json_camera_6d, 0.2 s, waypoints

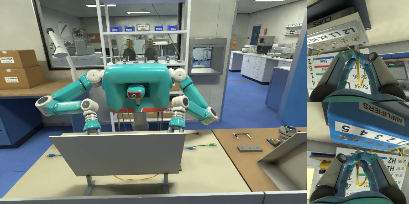R -283 213 789, 25 89 -38, 85 -39 -36, 3, tips 0 -2 120, 6 0 123, 0 14 121, -14 0 121. L 101 201 790, -18 93 -33, 86 31 40, 3, tips 0 1 121, 6 0 123, 0 -15 121, -14 0 121. Base. Camera 582, -2 -93 -36
{"right": {"position": [-0.283, 0.213, 0.789], "rotation": [0.472, 0.232, 0.850, 0.846, -0.389, -0.364], "gripper": 0.003, "thumb": [0.000, -0.002, 0.120], "index": [0.006, 0.000, 0.123], "middle": [0.000, 0.014, 0.121], "ring": [-0.014, 0.000, 0.121]}, "left": {"position": [0.101, 0.201, 0.790], "rotation": [-0.471, 0.209, 0.857, 0.863, 0.310, 0.399], "gripper": 0.003, "thumb": [0.000, 0.001, 0.121], "index": [0.006, 0.000, 0.123], "middle": [0.000, -0.015, 0.121], "ring": [-0.014, 0.000, 0.121]}, "base": [0.000, 0.000, 0.000]}

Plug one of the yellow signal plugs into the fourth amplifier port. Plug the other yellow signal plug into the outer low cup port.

{"right": {"position": [-0.287, 0.221, 0.794], "rotation": [0.467, 0.227, 0.855, 0.851, -0.377, -0.364], "gripper": 0.000, "thumb": [0.000, 0.014, 0.108], "index": [-0.024, 0.000, 0.098], "middle": [0.000, -0.013, 0.102], "ring": [0.013, 0.000, 0.102]}, "left": {"position": [0.099, 0.211, 0.795], "rotation": [-0.468, 0.208, 0.859, 0.865, 0.306, 0.398], "gripper": 0.000, "thumb": [0.000, -0.016, 0.107], "index": [-0.024, 0.000, 0.097], "middle": [0.000, 0.012, 0.102], "ring": [0.011, 0.000, 0.103]}, "base": [0.000, 0.000, 0.000]}
